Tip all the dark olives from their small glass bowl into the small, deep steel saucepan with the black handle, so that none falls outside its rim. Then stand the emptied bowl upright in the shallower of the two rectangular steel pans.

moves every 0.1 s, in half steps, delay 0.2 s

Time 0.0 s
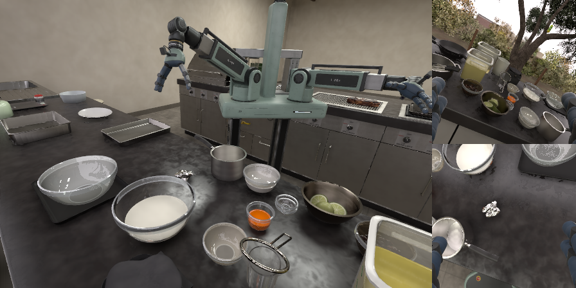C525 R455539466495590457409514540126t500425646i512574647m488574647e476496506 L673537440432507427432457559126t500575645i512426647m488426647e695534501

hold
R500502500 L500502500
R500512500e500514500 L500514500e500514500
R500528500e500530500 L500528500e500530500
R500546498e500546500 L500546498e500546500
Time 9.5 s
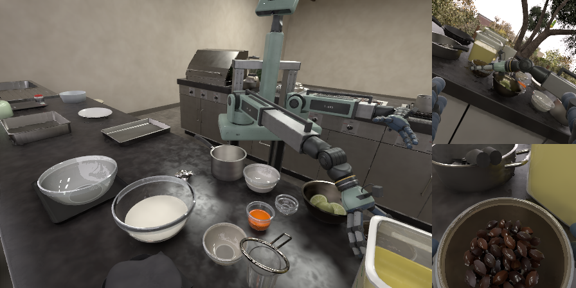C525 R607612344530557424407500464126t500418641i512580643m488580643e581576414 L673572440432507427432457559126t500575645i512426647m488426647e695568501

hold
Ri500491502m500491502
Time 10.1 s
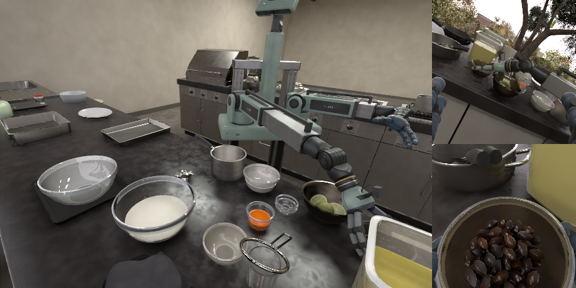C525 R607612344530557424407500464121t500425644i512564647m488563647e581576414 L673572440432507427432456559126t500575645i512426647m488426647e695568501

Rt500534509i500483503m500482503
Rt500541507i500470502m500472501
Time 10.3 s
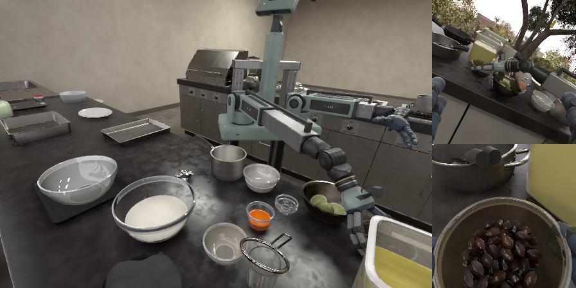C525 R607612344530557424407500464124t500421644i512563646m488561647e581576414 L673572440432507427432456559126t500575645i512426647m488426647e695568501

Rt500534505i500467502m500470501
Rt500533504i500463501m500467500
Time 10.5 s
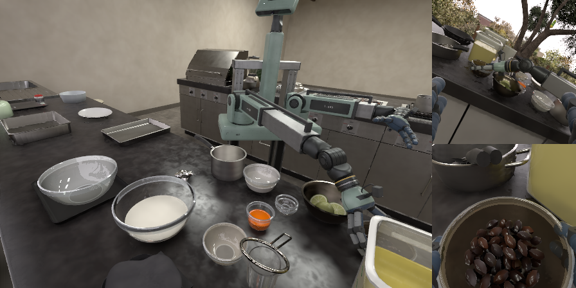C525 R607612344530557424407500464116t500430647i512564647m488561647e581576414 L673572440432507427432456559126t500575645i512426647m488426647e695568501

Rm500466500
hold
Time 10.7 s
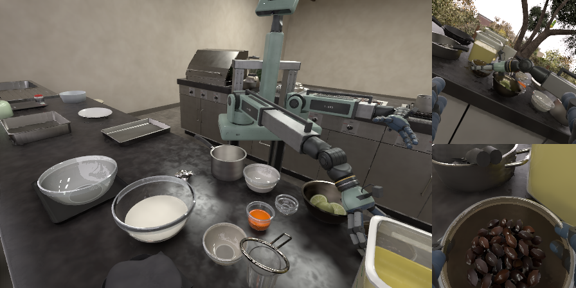C525 R607612344530557424407500464112t500434647i512564646m488561647e581576414 L673572440432507427432456559126t500575645i512426647m488426647e695568501

hold
R500486500
R498470500
R498442502500498500500t500530504i500462501
R495416503500496500500
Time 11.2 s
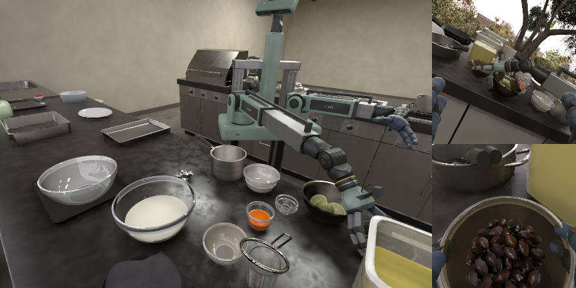C525 R607611343530557424407500464112t500434647i512565646m488561647e581575414 L673572440432507427432456559126t500575645i512426647m488426647e695568501

R493390507500494500500
R487376512500490500500
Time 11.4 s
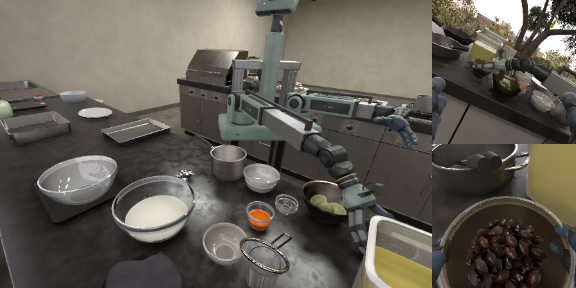C525 R606607343530557424407500463112t500434647i512564646m488561647e581570414 L673572440432507427432456559126t500575645i512426647m488426647e695568501

R468376526500486500500
R447390542500480502500
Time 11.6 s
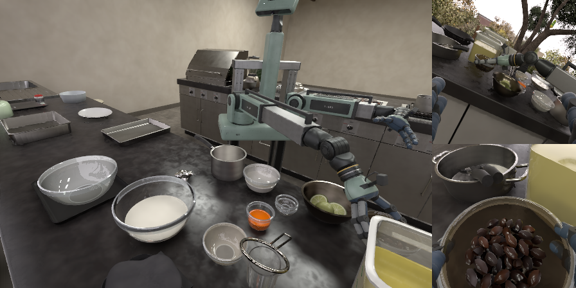C525 R606598344531558425408500461112t500434647i512564646m488561647e579561414 L673572440432507427432456559126t500575645i512426647m488426647e695568501

R422422562502476502500
R407452577502474502500
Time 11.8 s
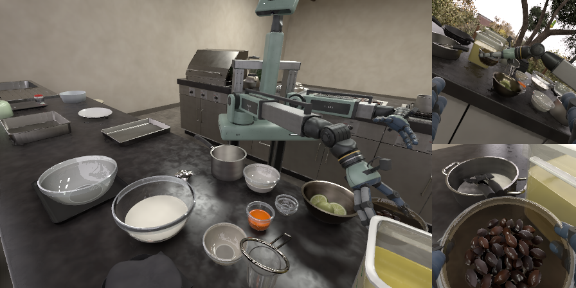C525 R605590345534558426409500459112t500434647i512564646m488561647e578557415 L673572440432507427432456559126t500575645i512426647m488426647e695568501

R397478586501474504500
R393490589501474504500t500529504i500461501m500466500
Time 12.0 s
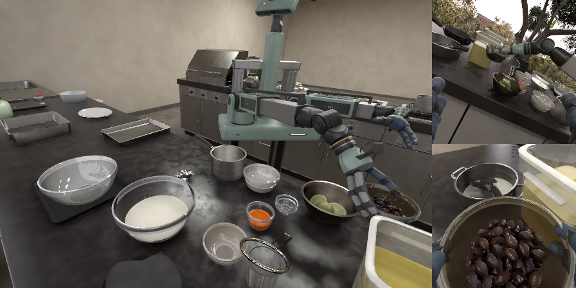C525 R597581351539558429413499451112t500434647i512564646m488561647e566549420 L673572440432507427432456559126t500575645i512426647m488426647e695568501

R393496589501474504500
R393498589501474504500
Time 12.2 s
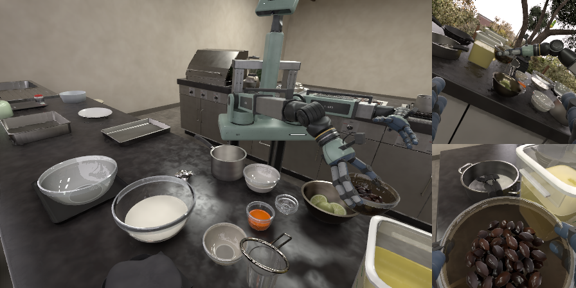C525 R589580359544559432416498445112t500434647i512564646m488561647e556548426 L673572440432507427432456559126t500575645i512426647m488426647e695568501

R393498589503474505500
R393498589503474505500
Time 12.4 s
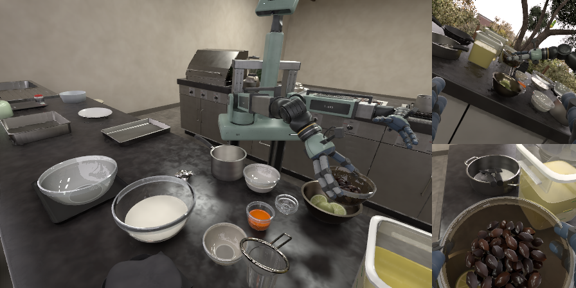C525 R580579366548560435421497439112t500434647i512564647m488561647e547548431 L673572440432507427432456559126t500575645i512426647m488426647e695568501

R393498587503474505500
R393498587503476507500
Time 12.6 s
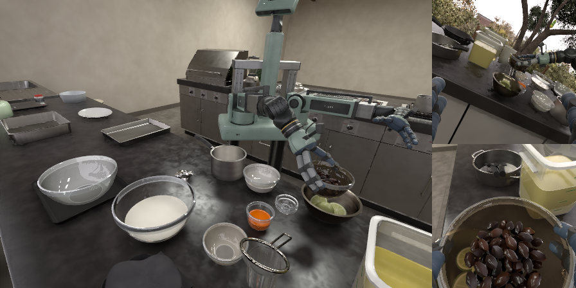C525 R571579373552561439426497433112t500434647i512564647m488560647e537547436 L673572440432507427432456559126t500575645i512426647m488426647e695568501

R391498588502476509500
R393500589504476511500
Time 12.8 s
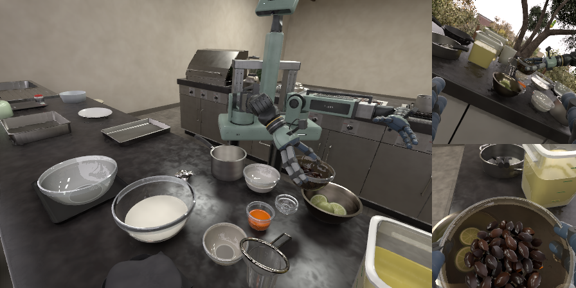C525 R562579381555562444431496428112t500434647i512564647m488560647e528547441 L673572440432507427432457559126t500575645i512426647m488426647e695568501

R393500589505476515500
R393500589505478517500
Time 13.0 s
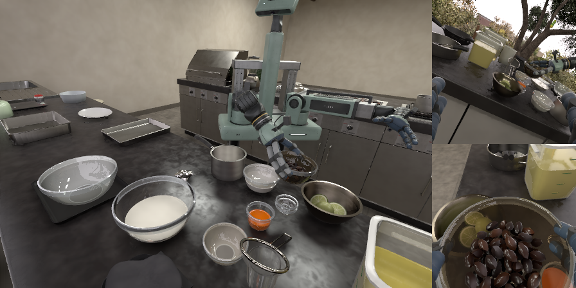C525 R553579388557563448436495423112t500434647i512564647m488560647e520546445 L673572440432507427432457559126t500575645i512426647m488426647e695568501

R393498589504478521500
R395498589505480524500t500528504m500466500
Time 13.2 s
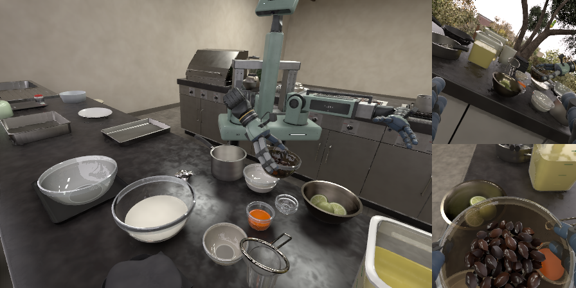C525 R545580396558566452442493419112t500434647i512564647m488560647e513544450 L673572440432507427432457559126t500575645i512426647m488426647e695568501

R395500587505480525500
R395500587506480530500
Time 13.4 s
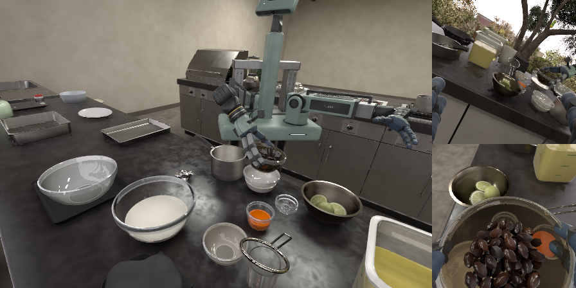C525 R536579403557570456447490416112t500434647i512564647m488560647e507543454 L673572440432507427432457559126t500575645i512426647m488426647e695568501

R395500587506480532500
R395500589505482536500
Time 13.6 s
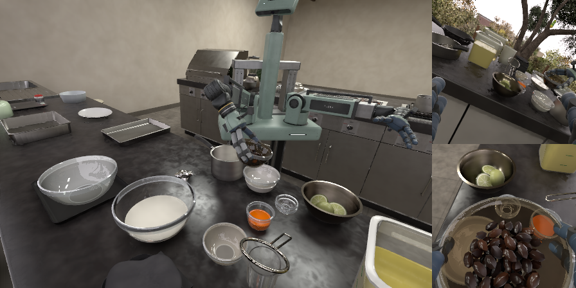C525 R527580410554574460453487413112t500433647i512563647m488560647e501541459 L673572440432507427432457559126t500575645i512426647m488426647e695568501

R396500589505482538500
R399500588504484540500
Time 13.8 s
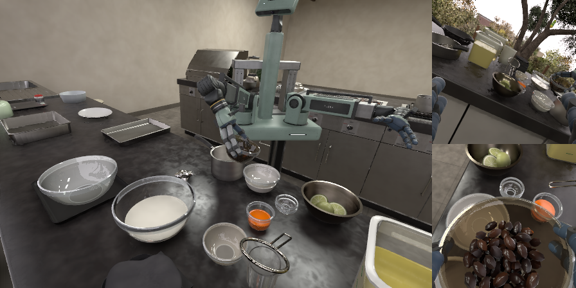C525 R518580418549579464459484410111t500433647i512563647m488560647e497538463 L673572440432507427432457559126t500575645i512426647m488426647e695568501

R407500579505486538500
R417500569505488534500
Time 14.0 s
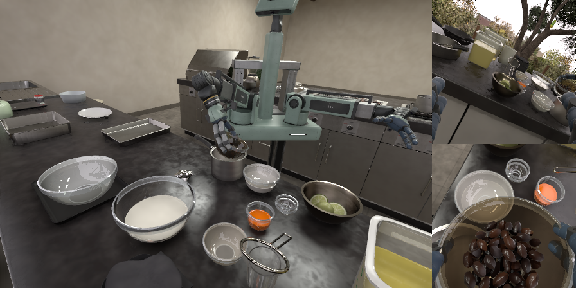C525 R509580425542585467466481408111t500433647i512563647m488560648e494536468 L673572440432507427432457559126t500575645i512426647m488426647e695568501

R436500555505490525500
R453498540504494519500
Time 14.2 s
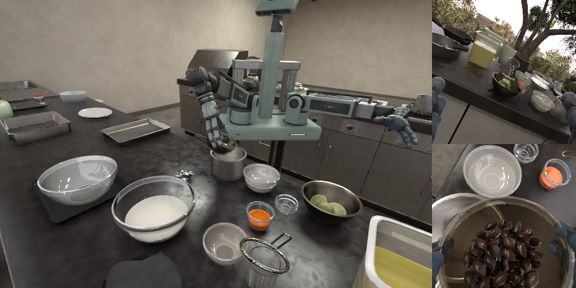C525 R501580432534589469472478407111t500433647i512563647m488560648e492535472 L673572440432507427432457559126t500575645i512426647m488426647e695568501

R473498523502496511500
R488498510
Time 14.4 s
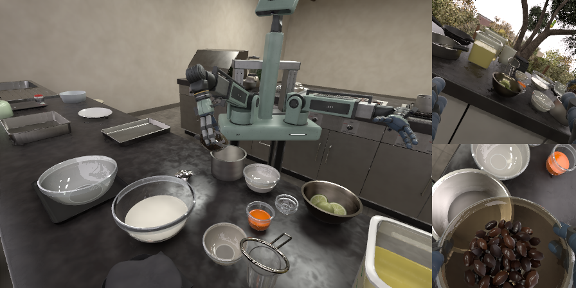C525 R496580437528591471476477406111t500433647i512563647m488560648e491534475 L673572440432507427432457559126t500575645i512426647m488426647e695568501

hold
hold
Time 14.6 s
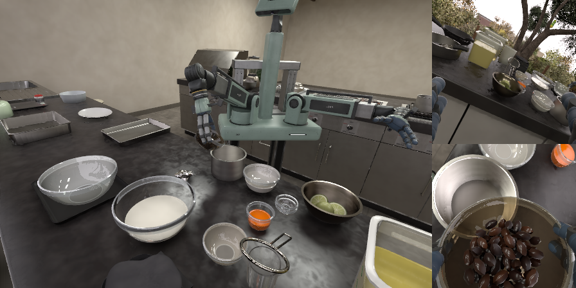C525 R494581438526592471478477405111t500433647i512563647m488560648e490534476 L673572440432507427432457559126t500575645i512426647m488426647e695568501

hold
hold
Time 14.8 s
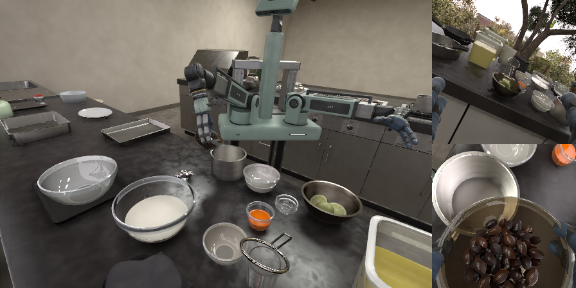C525 R494581439526592471478477405111t500433647i512563647m488560648e490534476 L673572440432507427432457559126t500575645i512426647m488426647e695568501

hold
hold
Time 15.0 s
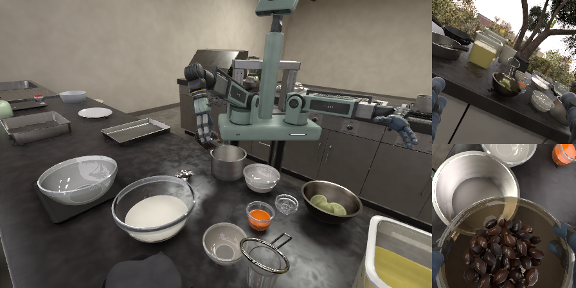C525 R494581439526592472478477405111t500433647i512563647m488560648e490534476 L673572440432507427432457559126t500575645i512426647m488426647e695568501

R502498500
hold
Rt500527504i500461500
R500496500
hold
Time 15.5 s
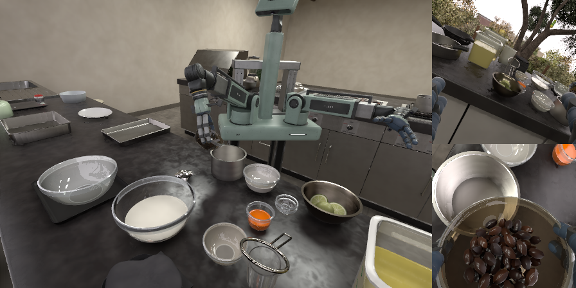C525 R494581439526592472478477405111t500433647i512563647m488560648e490534476 L673572440432507427432457559126t500575645i512426647m488426647e695568501

hold
R502496500501502506500
R504496503500502512500
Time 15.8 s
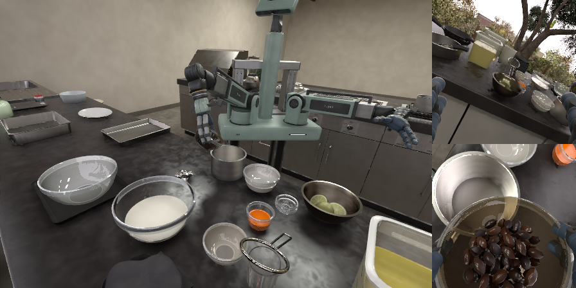C525 R494581439526592472478477405111t500432646i512562647m488559648e490534476 L673572440432507427432457559126t500575645i512426647m488426647e695568501

R507496504498504522500
R509496506498506528500
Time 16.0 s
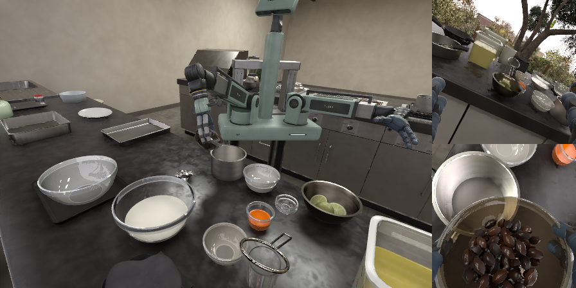C525 R494581439524593472478477405111t500432646i512562647m488559648e492533476 L673572440432507427432457559126t500575645i512426647m488426647e695568501

R513496507498510538500
R515498507500512543500
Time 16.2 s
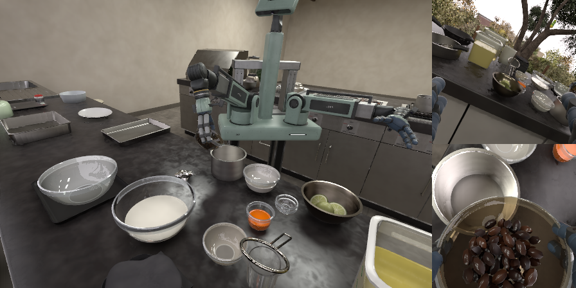C525 R494581439518594471478475406111t500432646i512562647m488559648e496533477 L673572440432507427432457559126t500575645i512426647m488426647e695568501

R519496508499512547500
R521496506500512549500
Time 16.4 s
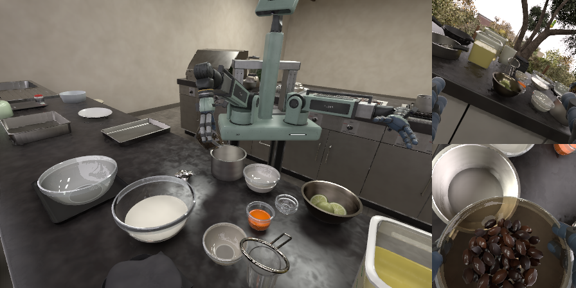C525 R495581439507595470478472406111t500432646i512562647m488559648e503533478 L673572440432507427432457559126t500575645i512426647m488426647e695568501

R521496506502512549500
R522494504503512547500
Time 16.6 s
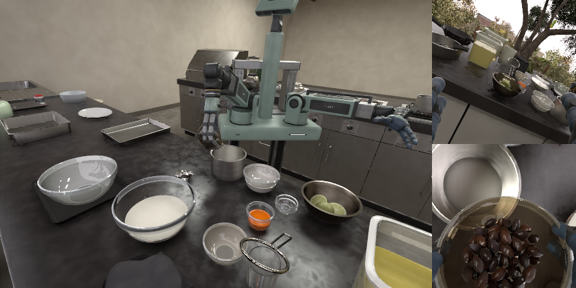C525 R496581440493595470479469407111t500432646i512562647m488559648e511533480 L673572440432507427432457559126t500575645i512426647m488426647e695568501

R522494504502512543500
R522494504502512541500
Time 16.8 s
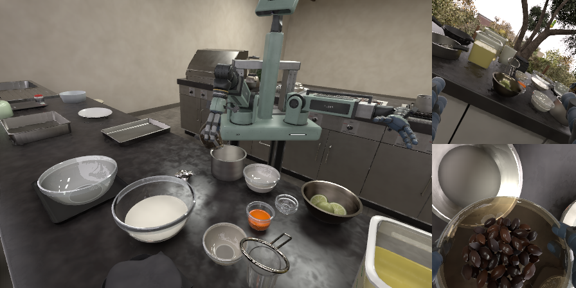C525 R498581441478593471480467408111t500432646i512562647m488559648e519535480 L673572440432507427432457559126t500575645i512426647m488426647e695568501

R522494504504510542500
R522494502504510540500
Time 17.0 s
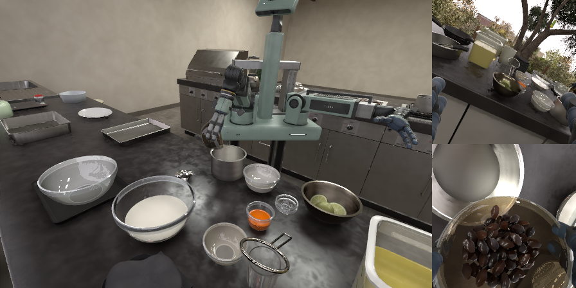C525 R499580441466590473481465408111t500432646i512562647m488559648e526536480 L673572440432507427432457559126t500575645i512426647m488426647e695568501

R520492500505510538500
R520494500505510536500
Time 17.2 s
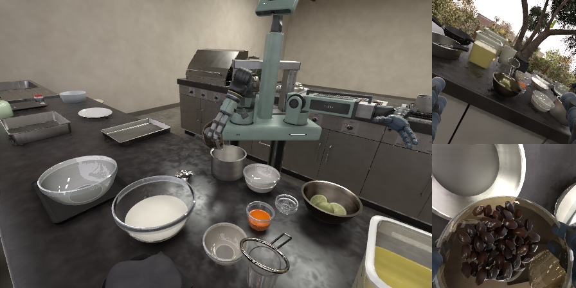C525 R501580441455585475483464408111t500432646i512562647m488559648e533538479 L673572440432507427432457559126t500575645i512426647m488426647e695568501

R520494500505508536500
R522494500505508536500
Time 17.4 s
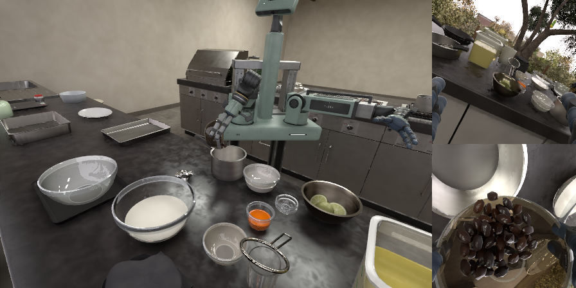C525 R502580441445580477484463408111t500432646i512562647m488559648e538540478 L673572440432507427432457559126t500575645i512426647m488426647e695568501

R523494498507508536500
R523496498507510536500
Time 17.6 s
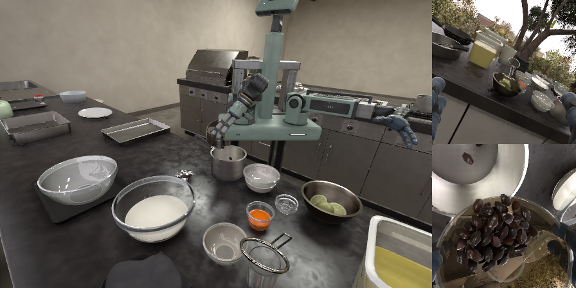C525 R504579441436575480485463408111t500432646i512562647m488559648e543543477 L673572440432507427432457559126t500575645i512426647m488426647e695568501

R521496496507510536500
R521498496507510536500
